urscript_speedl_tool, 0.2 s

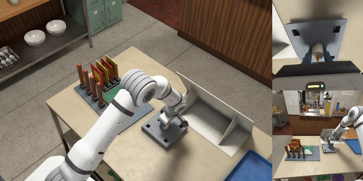R 154 1146 770, -15 98 15, -70 1 -71, 37. Base. Camera 1207, 1 76 65, 100 -1 0

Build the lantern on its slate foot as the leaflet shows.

speedl(in_tool([0.000, 0.000, 0.000, -0.02, 0.02, 0.00]), a=5)
rq_move(254)
set_base([0.000, 0.000, 0.00])
